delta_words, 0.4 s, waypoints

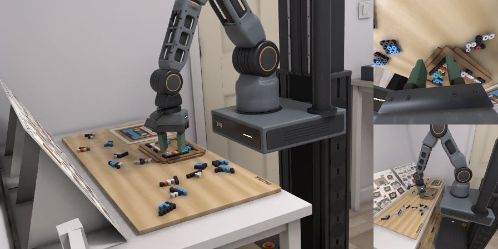R -72 367 1170, 0 100 0, -96 0 29, 42. Base. Camera 1208, -2 25 97, 100 8 0

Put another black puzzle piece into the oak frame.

R right 47 down 2 near 94 cw 26
